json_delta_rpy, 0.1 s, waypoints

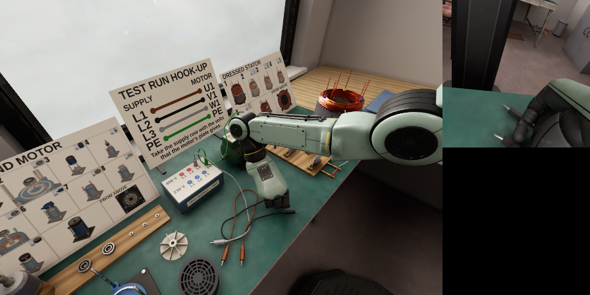R 463 71 813, -5 -26 -96, -89 45 -8, 0, tips 22 42 129, 25 66 131, 8 53 87, -14 49 78. Camera 272 431 1362, 60 -47 -65, -66 -75 -7

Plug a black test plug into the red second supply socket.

{"arm": {"position": {"x": 29.2, "y": -31.1, "z": 21.3}, "rotation": {"roll": 3.9, "pitch": -11.4, "yaw": -10.9}, "thumb": {"thumb_x": 1.0, "thumb_y": 6.0, "thumb_z": -3.0}, "index": {"index_x": 1.0, "index_y": -7.0, "index_z": -3.0}, "middle": {"middle_x": 0.0, "middle_y": 0.0, "middle_z": -5.4}, "ring": {"ring_x": 0.0, "ring_y": 0.0, "ring_z": -5.3}}}
